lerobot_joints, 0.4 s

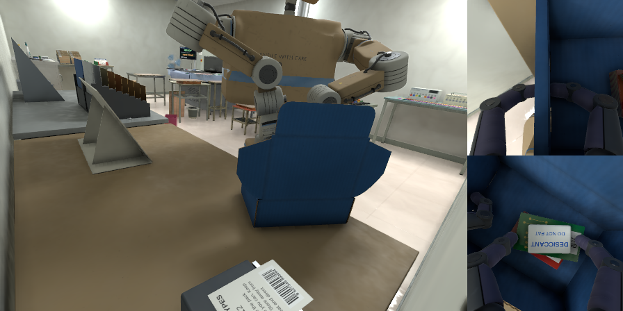R joints 91 15 -116 101 -50 -24 -130, 433 -88 50, 36 20 -91, 52 -86 1, 80, tips 0 -47 146, 0 50 146. L joints 78 -8 -115 83 -71 -44 -84, 435 54 9, 57 6 -82, 4 -100 -4, 4, tips 0 12 129, 0 -9 130. Torso joints 519. Base. Camera 928 -316 352, -91 16 -38, 14 99 8
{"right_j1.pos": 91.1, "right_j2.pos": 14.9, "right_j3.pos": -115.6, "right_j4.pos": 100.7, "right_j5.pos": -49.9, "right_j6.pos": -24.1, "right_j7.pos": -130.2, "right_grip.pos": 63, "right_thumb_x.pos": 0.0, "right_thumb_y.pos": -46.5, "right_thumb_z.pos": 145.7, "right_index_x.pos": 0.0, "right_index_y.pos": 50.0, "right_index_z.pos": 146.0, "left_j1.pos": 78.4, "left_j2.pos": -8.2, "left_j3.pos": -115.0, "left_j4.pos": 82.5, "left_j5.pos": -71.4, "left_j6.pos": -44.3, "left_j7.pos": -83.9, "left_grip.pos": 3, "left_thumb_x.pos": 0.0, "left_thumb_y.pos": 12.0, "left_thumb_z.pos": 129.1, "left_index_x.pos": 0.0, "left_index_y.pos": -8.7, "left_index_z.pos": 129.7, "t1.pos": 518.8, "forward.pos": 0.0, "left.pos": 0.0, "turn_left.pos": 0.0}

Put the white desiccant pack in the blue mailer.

{"right_j1.pos": 95.2, "right_j2.pos": 16.0, "right_j3.pos": -113.2, "right_j4.pos": 104.2, "right_j5.pos": -53.8, "right_j6.pos": -21.3, "right_j7.pos": -126.7, "right_grip.pos": 42, "right_thumb_x.pos": 0.0, "right_thumb_y.pos": -40.3, "right_thumb_z.pos": 145.8, "right_index_x.pos": 0.0, "right_index_y.pos": 37.6, "right_index_z.pos": 146.0, "left_j1.pos": 78.3, "left_j2.pos": -8.2, "left_j3.pos": -115.1, "left_j4.pos": 82.6, "left_j5.pos": -71.4, "left_j6.pos": -44.5, "left_j7.pos": -83.8, "left_grip.pos": 0, "left_thumb_x.pos": 0.0, "left_thumb_y.pos": 0.0, "left_thumb_z.pos": 121.0, "left_index_x.pos": 0.0, "left_index_y.pos": 11.3, "left_index_z.pos": 115.7, "t1.pos": 518.7, "forward.pos": 0.0, "left.pos": 0.0, "turn_left.pos": 0.0}
